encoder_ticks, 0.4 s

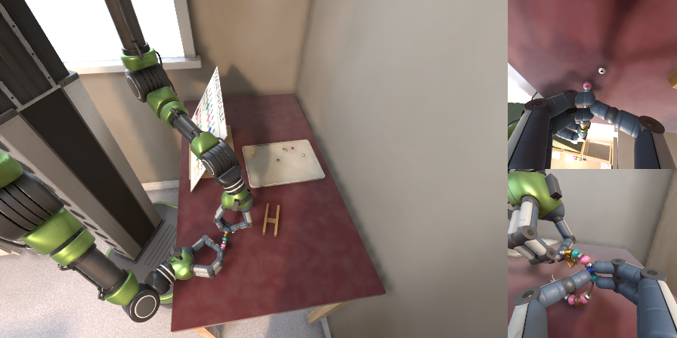R joints 14 5 36 87 -87 -60, 471 -94 58, 80 60 4, 58 -79 19, 4, tips 0 -11 129, 12 9 130, -12 11 131. L joints -26 -3 85 -5 -43 -128, 462 -27 52, -3 -48 -88, 97 21 -15, 0, tips 0 6 128, 12 -5 130, -12 -4 130. Torso joints 755. Base. Camera 625 -303 732, -20 61 -77, 94 35 2
2207,2100,2454,3033,1064,1371,4,0,-11,129,12,9,130,-12,11,131,1753,2017,3017,1996,1563,596,0,0,6,128,12,-5,130,-12,-4,130,755,0,0,2048

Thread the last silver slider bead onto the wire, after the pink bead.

2212,2084,2458,3055,1059,1372,0,0,-7,127,12,7,129,-12,3,125,1734,2019,3028,1971,1529,597,0,0,5,127,12,-5,129,-12,-4,129,755,0,0,2048
